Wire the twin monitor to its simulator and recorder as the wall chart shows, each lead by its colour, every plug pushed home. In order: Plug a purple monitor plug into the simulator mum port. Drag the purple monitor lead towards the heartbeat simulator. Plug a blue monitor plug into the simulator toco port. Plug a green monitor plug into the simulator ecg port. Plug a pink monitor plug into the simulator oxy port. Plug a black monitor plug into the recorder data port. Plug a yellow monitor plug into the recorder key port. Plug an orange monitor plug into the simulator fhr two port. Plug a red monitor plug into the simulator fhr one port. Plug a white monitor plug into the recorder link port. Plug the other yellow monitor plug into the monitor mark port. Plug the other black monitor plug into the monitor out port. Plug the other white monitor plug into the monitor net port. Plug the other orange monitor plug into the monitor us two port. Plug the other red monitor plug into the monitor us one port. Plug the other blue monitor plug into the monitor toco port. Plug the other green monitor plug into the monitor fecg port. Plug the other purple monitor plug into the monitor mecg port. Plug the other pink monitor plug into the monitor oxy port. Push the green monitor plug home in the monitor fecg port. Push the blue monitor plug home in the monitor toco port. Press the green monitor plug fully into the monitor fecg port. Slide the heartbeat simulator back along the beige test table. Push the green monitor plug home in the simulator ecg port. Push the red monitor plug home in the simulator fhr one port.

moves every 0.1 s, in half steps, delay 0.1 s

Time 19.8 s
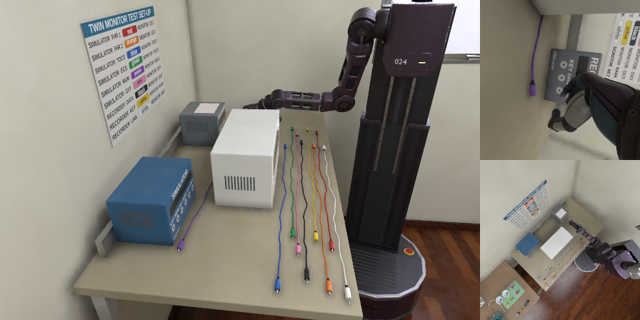C530 R500650594468565569409499458016t514520591i514559592m506537562r492534556l482533550e600618568

B517511499
hold
hold
hold
hold
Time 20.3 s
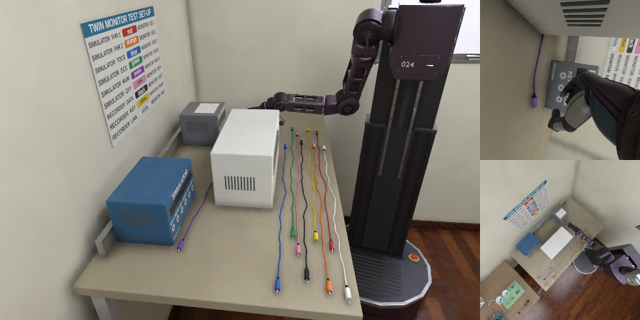C530 R500650590468566568409499459016t514520591i514559592m506537562r492534556l482533550e601618564

hold
hold
hold
hold
hold
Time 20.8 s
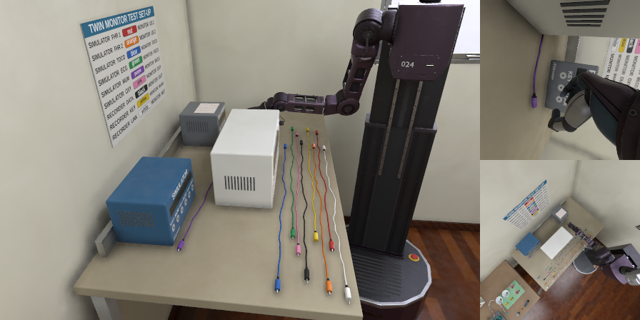C530 R501650590468566569409499458016t514520591i514559592m506537562r492534556l482533550e601618564

hold
R491500506
R480502518
R470504528
R469506530
R473504525501498498500
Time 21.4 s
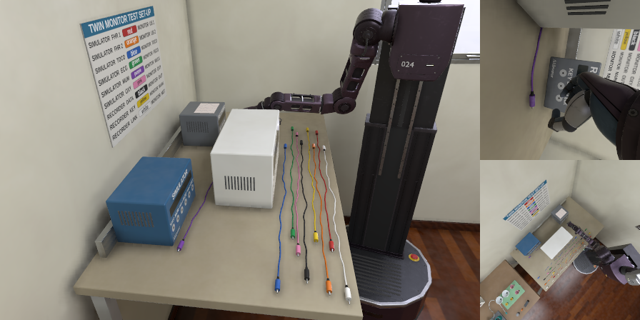C530 R496651594468566569409499459016t514520591i514559592m506537562r492534556l482533550e595617567

R480502518
R490498507
R497498500
hold
hold
R501510498500512500500
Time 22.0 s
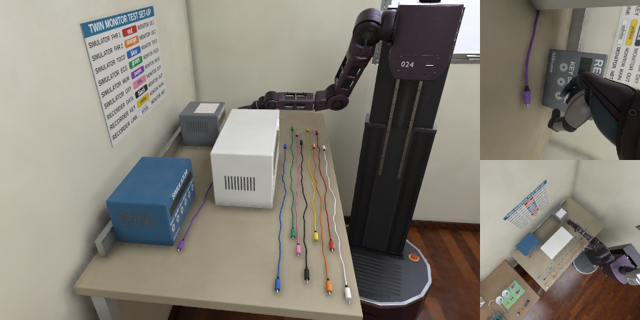C530 R492651597468566568409500458016t514520591i514559592m506537562r492534556l482533550e592615570

R503524500500526500500
R504538498500538500500
R505546496502546501500
R503550495502542501500
R505550493500532500500
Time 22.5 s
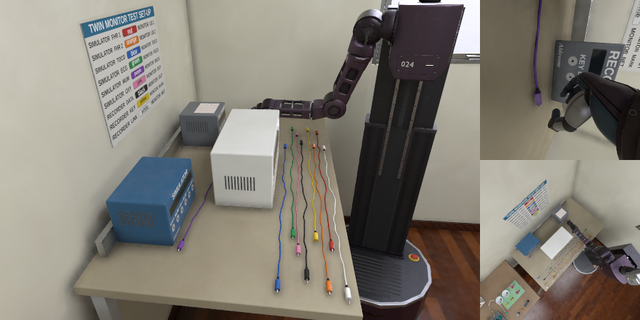C530 R493660598488566574401500485016t514520591i514559592m506537562r492534556l482533550e583619549

R503542495
R502532497
R502518497
R502506497
hold
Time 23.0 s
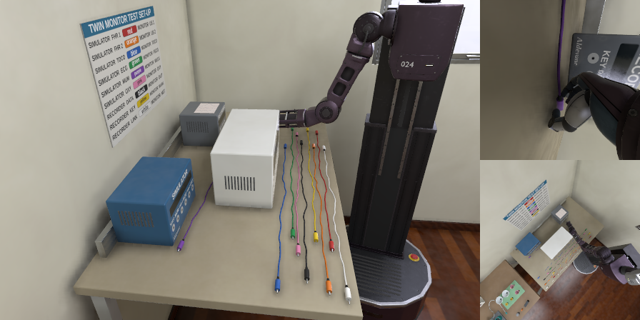C530 R494668597495566575400500494016t513520591i514559592m506537562r492534556l482533550e578618544

hold
Rt502505500i501495500
hold
Ri500495500
Rt501502500i501495500
Ri501495500
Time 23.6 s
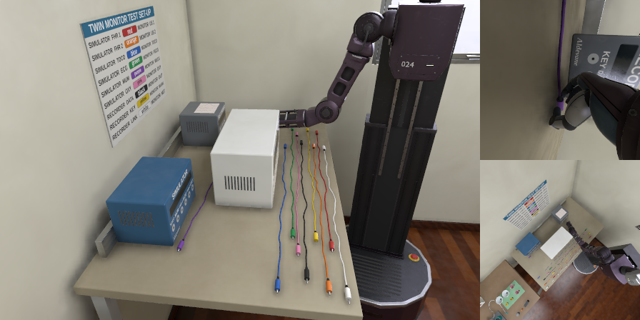C530 R494668597495566575400500494009t514524590i514555592m506537562r492534556l482533550e578618544

Rt501502500i501495500
Rt500503500i500495500
Rt500503500i500495500
Rt500503500i500495500
Rt501502498i501496497r500500499
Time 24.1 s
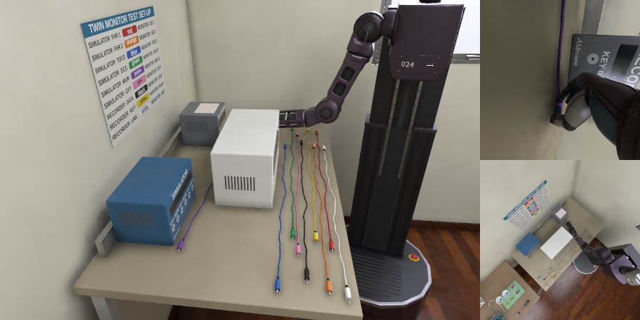C530 R493668597495566575400499494004t514526591i515549592m506537562r492534556l482533550e578618544

Rt502510494i503489493m500500498r500500497l500500498
Rt503517489i504483487m500500497
R504500498t502519489i501483488l501500498
R504490498t503519490i499483489m500500497r500500498l501500498
R499462502502500497500t504519489i502482487r500500498
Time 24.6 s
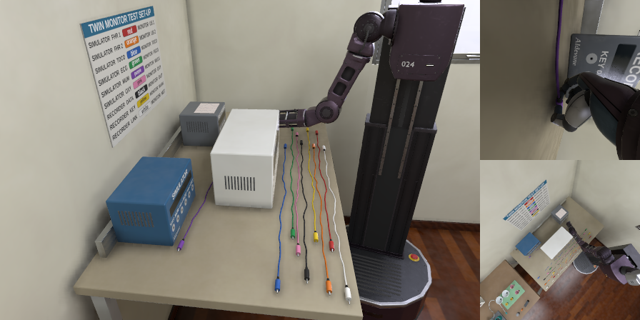C530 R494668597495566575400499494003t513528590i517548591m506537559r492534553l483533548e579618544

R497436500502498497500t504515492i502485490m500500497r500500498l500500498
R497416498t503511494i502489493r500500498l500500498
R497402498501496496500t503510495i502490494m500500497r500500498e502500511
R494392498501496496500t502512494i503488493r500500498l500500498
R491386499501496496500t502514492i502486491m500500498r500500498
